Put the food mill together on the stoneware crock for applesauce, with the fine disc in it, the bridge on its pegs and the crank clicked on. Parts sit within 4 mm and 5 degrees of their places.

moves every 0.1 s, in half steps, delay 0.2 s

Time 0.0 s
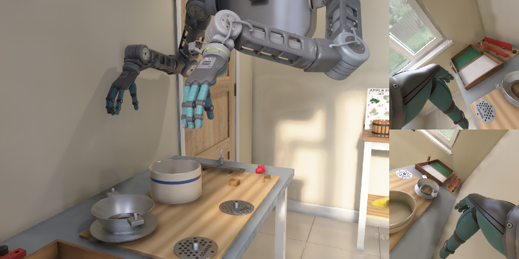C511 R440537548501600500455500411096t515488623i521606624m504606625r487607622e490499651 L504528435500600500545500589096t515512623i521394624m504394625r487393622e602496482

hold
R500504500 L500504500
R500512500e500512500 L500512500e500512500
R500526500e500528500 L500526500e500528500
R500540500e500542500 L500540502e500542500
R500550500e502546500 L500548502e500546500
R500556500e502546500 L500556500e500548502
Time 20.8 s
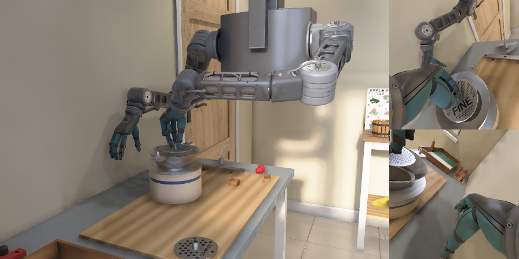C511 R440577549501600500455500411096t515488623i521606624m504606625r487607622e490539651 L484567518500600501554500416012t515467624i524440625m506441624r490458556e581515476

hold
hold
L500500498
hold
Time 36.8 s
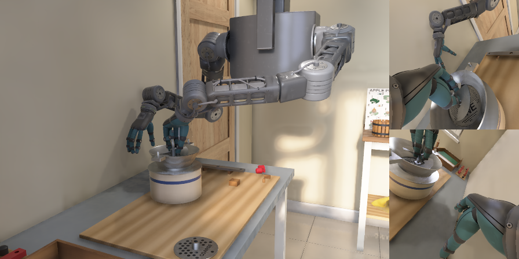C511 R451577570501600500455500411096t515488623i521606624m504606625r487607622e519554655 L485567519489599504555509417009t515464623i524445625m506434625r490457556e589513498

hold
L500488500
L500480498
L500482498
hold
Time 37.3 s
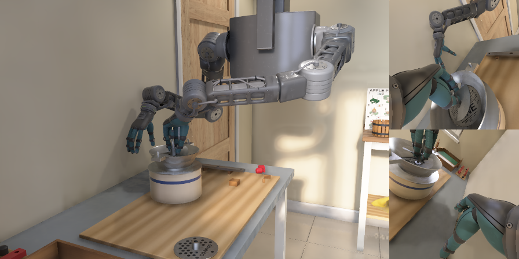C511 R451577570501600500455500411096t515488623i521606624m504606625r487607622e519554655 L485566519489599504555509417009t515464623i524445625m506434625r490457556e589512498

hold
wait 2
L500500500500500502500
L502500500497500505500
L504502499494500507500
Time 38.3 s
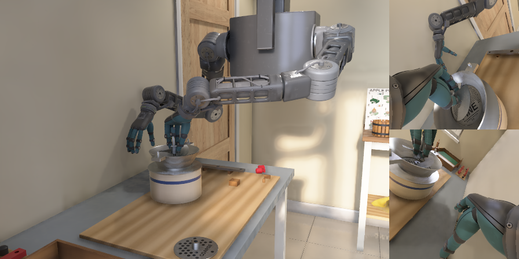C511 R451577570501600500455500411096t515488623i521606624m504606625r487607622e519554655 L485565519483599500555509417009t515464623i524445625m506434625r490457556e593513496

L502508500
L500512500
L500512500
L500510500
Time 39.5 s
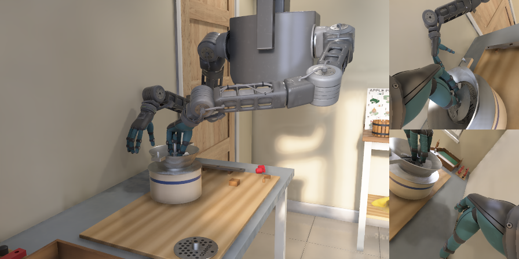C511 R451577570501600500455500411096t515488623i521606624m504606625r487607622e519554655 L486571519480598499555510417010t515464624i524446625m506434625r490457556e594516497

Lt500493498i499502500m500506498
Lt501500500i500499500m500501500
Lt500502500i500498500m500498500
Lt500504500i500496500m500496500
Lt500506500i501489500m500495500r500501502
Lt500507500i500488500m500496500r500501505
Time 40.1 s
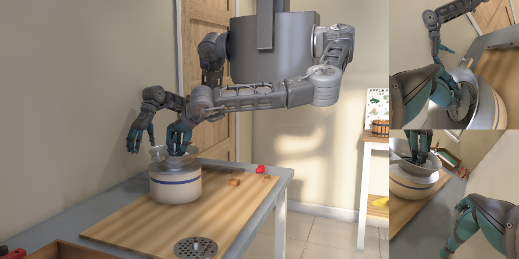C511 R451577570501600500455500411096t515488623i521606624m504606625r487607622e519554655 L486571519480598499555510417014t515467624i524443625m506432625r490457556e594516497

Li500492500m500501500r500501505
Lt501504501i499498501m500505500r500501506
L500488500t501504501i500498501m500501500r500501505
L500464500i500498500r500501504e502478488
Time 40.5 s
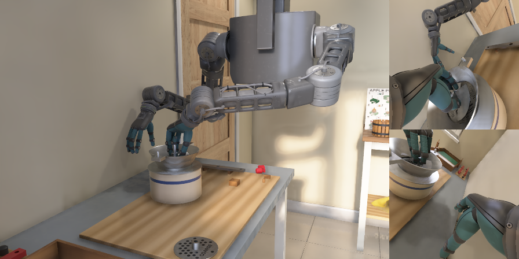C511 R451577570501600500455500411096t515488623i521606624m504606625r487607622e519554655 L486572519480598499555510417027t514473624i524432625m506431625r490459562e594516497

L500434500500502500500e502464482
L500408500498508500500e496452481
L506402511498516498500
L513412525499522496500
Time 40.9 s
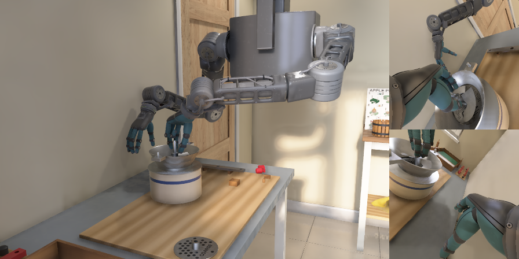C511 R451577570501600500455500411096t515488623i521606624m504606625r487607622e519554655 L486560519480598499553510416031t515476625i524431625m506430625r490460566e595510494

L524440544499526494500i500499500
L535472560499526494500
L544504576497530493500
L550530584497532493500e499512504
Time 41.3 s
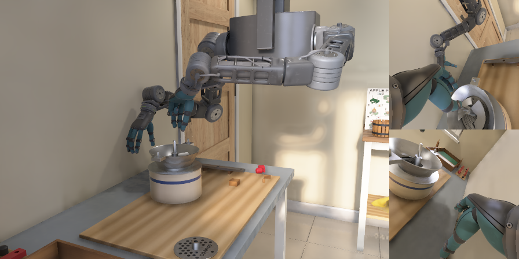C511 R451577570501600500455500411096t515488623i521606624m504606625r487607622e519554655 L490547527483599500538507408032t515476625i524430625m506430625r490460566e593505492

L550548588497536493500e496514507
L550558586497536493500
L549564583497536493500
L545568579497536493500
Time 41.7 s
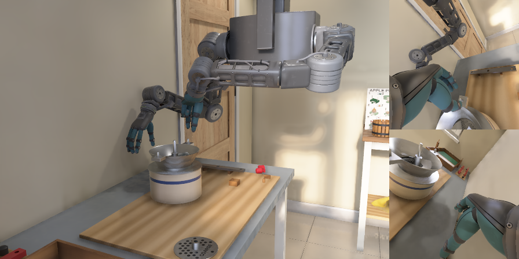C511 R451577570501600500455500411096t515488623i521606624m504606625r487607622e519554655 L501555544488599501516503401032t515477625i524430625m506430625r490460566e593508494

L545572579498536491500
L544572576498536491500
L544574574497536493500e482548539
L543578572497536493500e485566552
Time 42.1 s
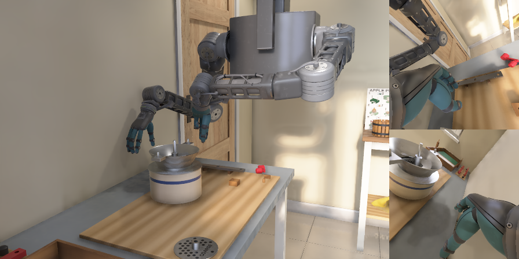C511 R451577570501600500455500411096t515488623i521606624m504606625r487607622e519554655 L512571561494600502487501401032t515477625i524430625m506430625r490460566e589515499

L541580571497534493500e491580564
L539578569497534493500e495584575
L534570556497530493500e499568567
L524556542499522496500e498546553
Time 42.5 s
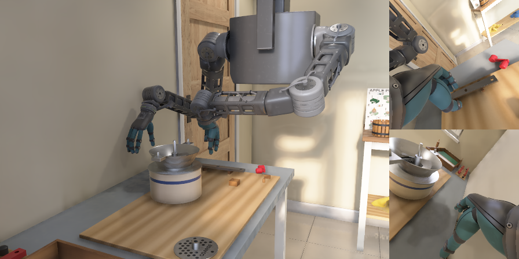C511 R451577570501600500455500411096t515488623i521606624m504606625r487607622e519554655 L519585574498600501467500406032t515477625i524430625m506430625r490460566e587530511

L514536523498514498500e498526532
L506516509
hold
hold
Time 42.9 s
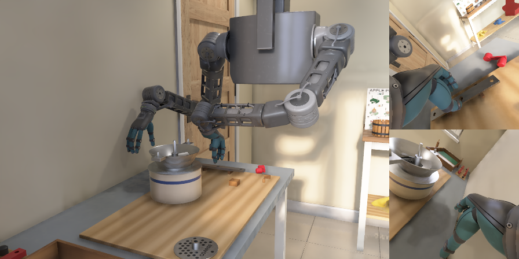C511 R451577570501600500455500411096t515488623i521606624m504606625r487607622e519554655 L523593580500600500456500410032t515477625i524430625m506430625r490460566e587536519

L498520498500502500500e505512513
L499538496e509524526
L501542496500502500500e507524524
L500532498
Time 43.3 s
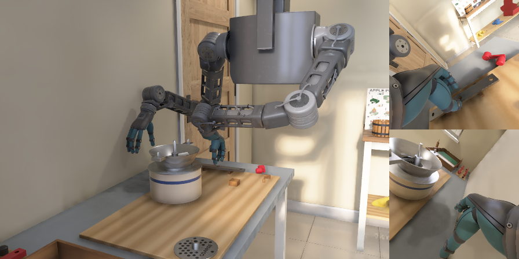C511 R451577570501600500455500411096t515488623i521606624m504606625r487607622e519554655 L522597579500600500455500411032t515477625i524430625m506430625r490460566e588539522

L500518498
hold
hold
Lt500494500i500505500m500505500
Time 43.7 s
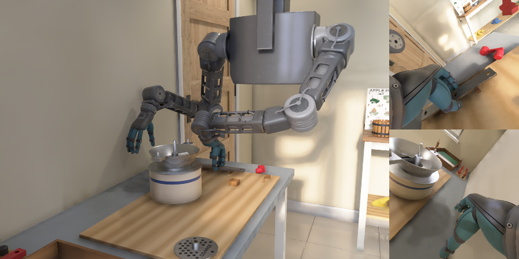C511 R451577570501600500455500411096t515488623i521606624m504606625r487607622e519554655 L523601579500600500455500411032t515477625i524430625m506430625r490460566e588540523

hold
Lt500494500i500505500m500505500
Lt500495500i500505500m500505500
Lt500493498i499503499m500503499
Lt501486495i499506498m500506497r500500497
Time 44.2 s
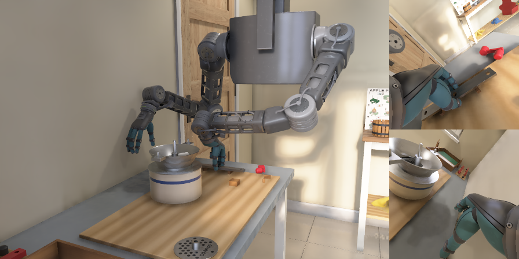C511 R451577570501600500455500411096t515488623i521606624m504606625r487607622e519554655 L523601579500600500455500411022t515471625i524435626m506435626r490460566e588540523

L500498500t502481493i499508497m499508496
L498478500500498500500r500500497
L498456500500492500500i499510497m500509496r500500497
L495436495500482500500
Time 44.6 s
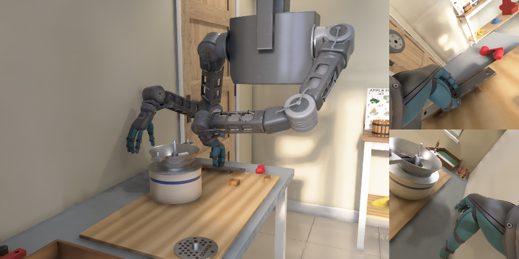C511 R451577570501600500455500411096t515488623i521606624m504606625r487607622e519554655 L522600579500600500455500411019t515469624i524435625m506435625r490460563e588540523

L494424491500470500500t501483495r500500497
L487418481500464500500e518484463
L483420472500462500500m499509497r500499497e510464449
L477424465500460500500e504446438
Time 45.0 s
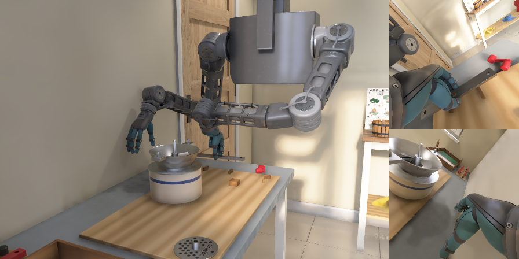C511 R451577570501600500455500411096t515488623i521606624m504606625r487607622e519554655 L521584576500600500475500403019t515470624i524436625m507436625r490460559e591538517

L473428460500460500500e503436435
L471432453502462500500t502482494r500499499e503440444
L469436451502462500500e508454459
L466442446500462500500
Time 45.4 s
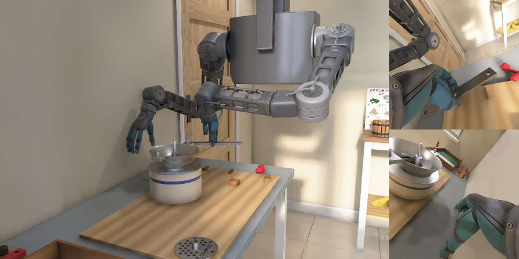C511 R451577570501600500455500411096t515488623i521606624m504606625r487607622e519554655 L516571569500600500499500400019t515470624i524436625m506436625r490458557e592527505

L464446444500462500500r500499499
L461450439500462500500
L460454437500460500500
L460458435500460500500
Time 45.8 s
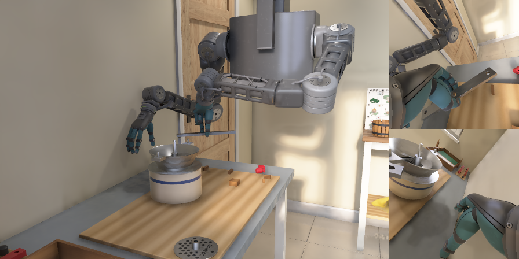C511 R451577570501600500455500411096t515488623i521606624m504606625r487607622e519554655 L509560558500600500526500403019t515470624i524436625m506436625r490457556e594521500

L458460434500462500500
L456466434500462500500
L457470432500462500500
L457476430500460500500e498476487
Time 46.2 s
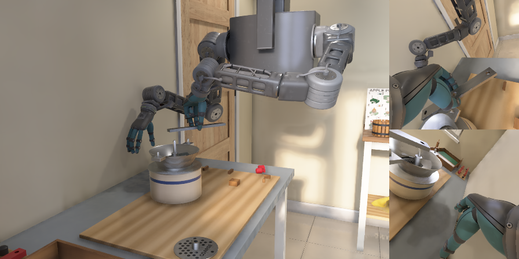C511 R451577570501600500455500411096t515488623i521606624m504606625r487607622e519554655 L500552545500600500551500414019t515470624i524436625m506436625r490457556e594517497

L455480428498460500500
L453486427498462500500
L455494430500462502500
L458512434500462502500
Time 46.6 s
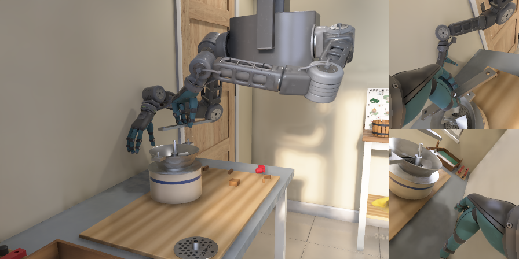C511 R451577570501600500455500411096t515488623i521606624m504606625r487607622e519554655 L491548531501600500572500431019t515470624i524436625m506436625r490457556e593513496

L463526442500464502500
L473534460500472500500
L486534479498480500500
L495524493498488500500
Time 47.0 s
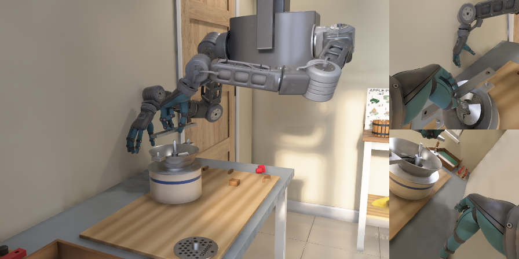C511 R451577570501600500455500411096t515488623i521606624m504606625r487607622e519554655 L483552519500600501587500450019t515470624i524436625m506436625r490457556e592513497

hold
hold
hold
L502502500500500502500
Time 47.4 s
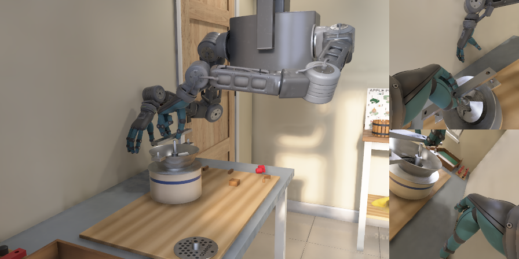C511 R451577570501600500455500411096t515488623i521606624m504606625r487607622e519554655 L483555518500600500589500455019t515470624i524436625m506436625r490457556e592514497

L504504503
L505508503502500502500
L504510503
L502510500
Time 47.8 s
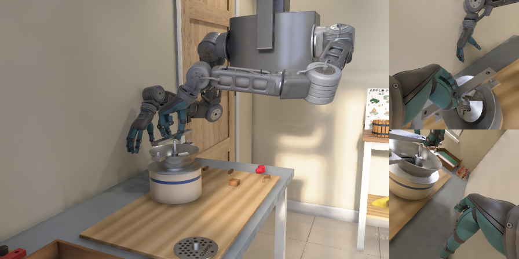C511 R451577570501600500455500411096t515488623i521606624m504606625r487607622e519554655 L483555518499600500589501455019t515470624i524436625m506436625r490457556e593515497

L498510500
L498512500
L500512502
L500512500
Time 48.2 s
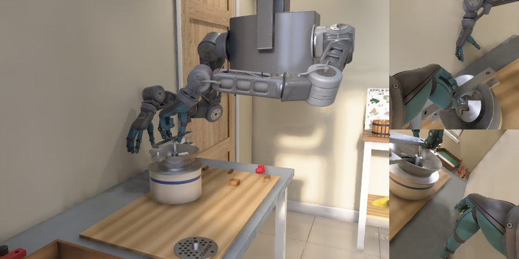C511 R451577570501600500455500411096t515488623i521606624m504606625r487607622e519554655 L483558518499600501589501455019t515470624i524436625m506436625r490457556e594516497

L498510500
L498512500
L500510500
L502512500
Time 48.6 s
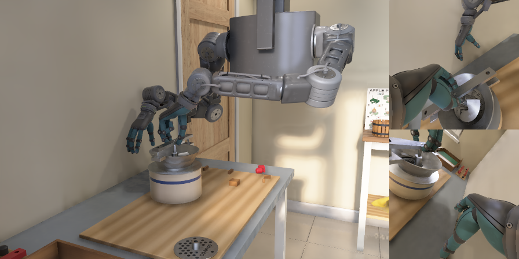C511 R451577570501600500455500411096t515488623i521606624m504606625r487607622e519554655 L483561518499600501589501455019t515470624i524436625m506436625r490457556e593517498

L500512500
L500510500
Lt503482494m499509496
hold
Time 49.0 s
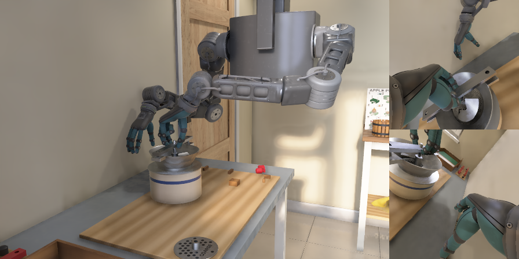C511 R451577570501600500455500411096t515488623i521606624m504606625r487607622e519554655 L483563519499600501589501455019t515470624i524436625m506436625r490457556e594518498

hold
L500502500e501494496
L500508500
L500510498
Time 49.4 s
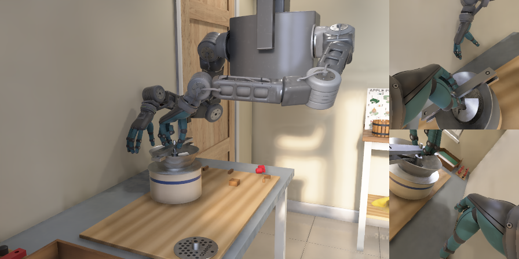C511 R451577570501600500455500411096t515488623i521606624m504606625r487607622e519554655 L483563519499600501589501455019t516470624i524436625m506436625r490457556e594518498

L500510500t502486496i498507498m500507497
L500506500t501495499i499502499m500502499
Lt500501500i500499500m500499500
Lt500503500i501497500m500497500
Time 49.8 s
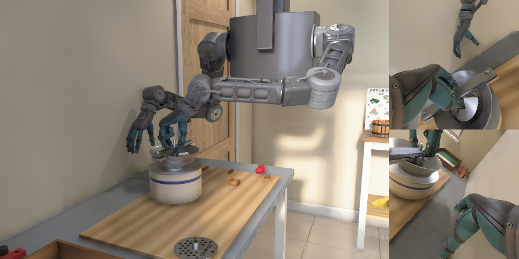C511 R451577570501600500455500411096t515488623i521606624m504606625r487607622e519554655 L483565518499600501589501455020t516470624i524435625m506435625r490457556e594518498

Lt500503500i501497500m500497500
hold
Lt500502500i500499500r500501502
Lm500499500r500502506
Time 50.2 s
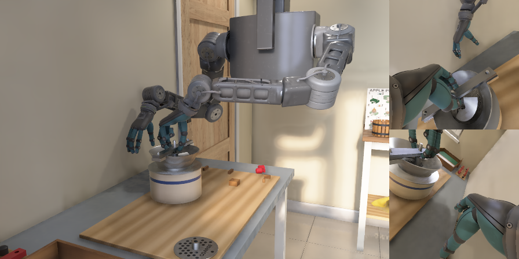C511 R451577570501600500455500411096t515488623i521606624m504606625r487607622e519554655 L483565518499600501589501455027t515473624i525432625m506432625r490457556e594518498

L500496500t500504500i499496500m500496500r500503507
L500476500t500504500r500502506
L500450500r500500504
L505420503500508500500r500500503
L514408511500514498500
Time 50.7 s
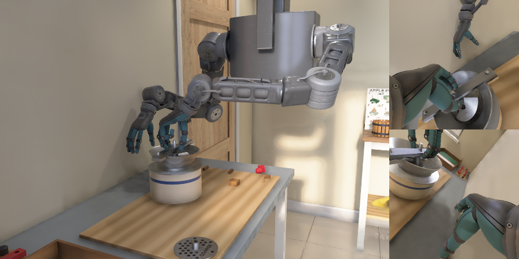C511 R451577570501600500455500411096t515488623i521606624m504606625r487607622e519554655 L483560518499600500589501455034t515478624i524428625m506428625r490460564e594517497

L532420523503520496500r500500501
L552446535503522496500
L574478548503524496500t500495499i500502500m500502499
L586502558503526495500t500498500i500503500m500503500e551512482
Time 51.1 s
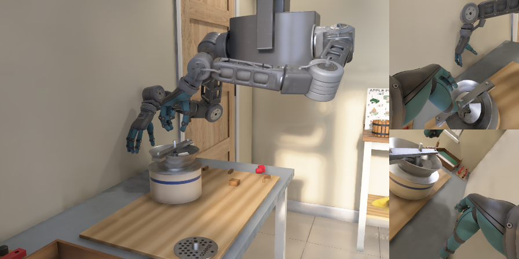C511 R451577570501600500455500411096t515488623i521606624m504606625r487607622e519554655 L488546521500600501584501446035t515478624i524428625m506428625r490460566e596512494

L591524563503528495500t500494499m500503499r500500499e554520486
L591534563503528495500t500502500i500499500m500499500r500500501e553524492
L589546563503528495500t500494499i500503499m500502499r500500499
L588552561503528495500t500502501i500499500m500499501r500500501
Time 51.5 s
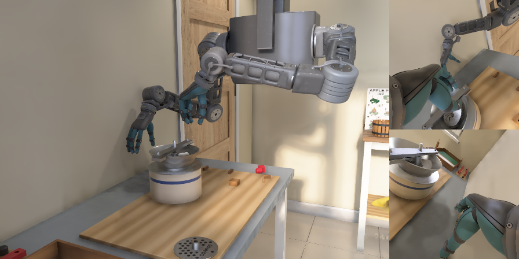C511 R451577570501600500455500410096t515488623i521606624m504606625r487607622e519554655 L508548534503600502571499430028t515474624i524430625m506431624r490460566e606516491

L586556560503528495500t500495500i500503500m500502500r500500499
L584558558503528495500t500503501i500499501m500500501r500500501
L582562557503528495500
L583564555503528495500
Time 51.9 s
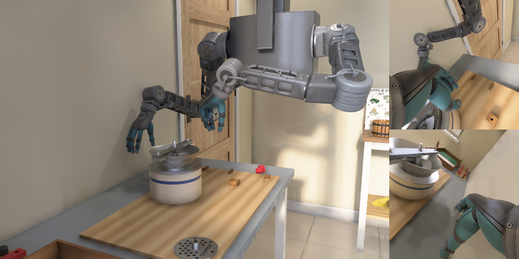C511 R451577570501600500455500411096t515488623i521606624m504606625r487607622e519554655 L523557545506600503559499419026t515472624i524432625m506431625r490460566e616522492

L581566555503528495500
L579568555503528495500
L577570554503528495500
L575572552503528495500e526522513
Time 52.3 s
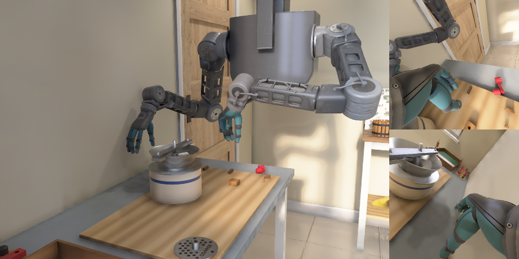C511 R451577570501600500455500411096t515488623i521606624m504606625r487607622e519554655 L540570556510599503541498409029t515475624i524431626m506431625r490460566e624528494

L572574547503528495500
L567574544503526495500
L551564533503522496500
L534550521503516496500
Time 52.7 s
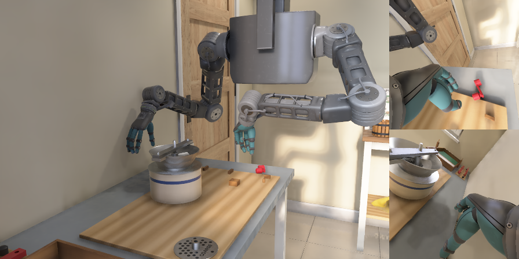C511 R451577570501600500455500411096t515488623i521606624m504606625r487607622e519554655 L555585566514599503523499403029t515475624i524431626m506431625r490460566e629533498

L516528509
hold
hold
hold
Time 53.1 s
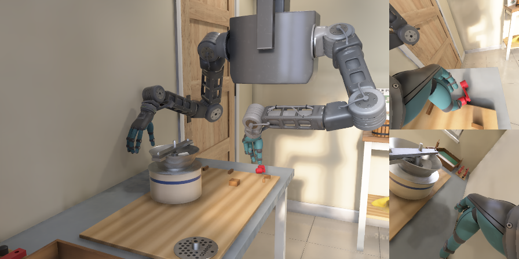C511 R451577570501600500455500411096t515488623i521606624m504606625r487607622e519554655 L561593570517599503514500401029t515475624i524431626m506431625r490460566e630536499

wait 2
L501512496497500504500
L504526493495500505500
L506534493495500503500
L505532495496500501500
L502526498
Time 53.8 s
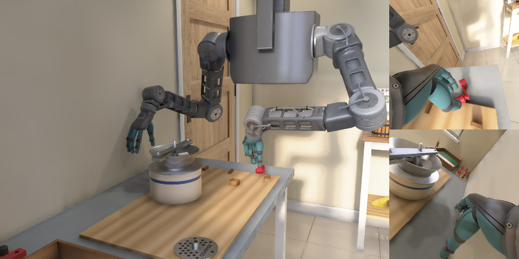C511 R451577570501600500455500411096t515488623i521606624m504606625r487607622e519554655 L562597569514599500514498401029t515475624i524431626m506431625r490460566e631536500

L502520500
hold
L502504500
hold
